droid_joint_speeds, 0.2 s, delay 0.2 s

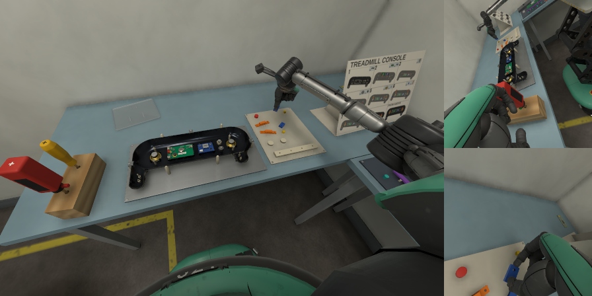R joints 59 50 -53 78 32 -79 71, 612 -414 88, 0 -1 -100, 66 -75 1, 9, tips 15 29 124, 16 61 125, 7 44 64, -10 41 57, -21 41 52. L joints 43 108 -45 98 141 -78 -87, 342 459 223, -1 0 -100, -26 97 0, 16, tips 17 -25 107, 17 -68 108, 6 -43 74, -10 -41 66, -21 -39 59. Torso joints 274. Base. Head -15 47. Camera 117 -21 515, 59 -17 -79, -25 -97 2

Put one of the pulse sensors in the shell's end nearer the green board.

[-0.03, -0.05, -0.17, 0.59, -0.04, -0.24, 0.22, 1.00, 0.000, 0.000, 0.000, 0.000, 0.000, 0.000, 0.000, 0.000, 0.000, 0.000, 0.000, 0.000, 0.000, 0.000, 0.000, 0.00, 0.01, -0.01, 0.00, 0.01, 0.00, -0.01, 0.84, 0.000, 0.000, 0.000, 0.000, 0.000, 0.000, 0.000, 0.000, 0.000, 0.000, 0.000, 0.000, 0.000, 0.000, 0.000, 0.000, 0.000, 0.000, 0.00, 0.00, 0.00]
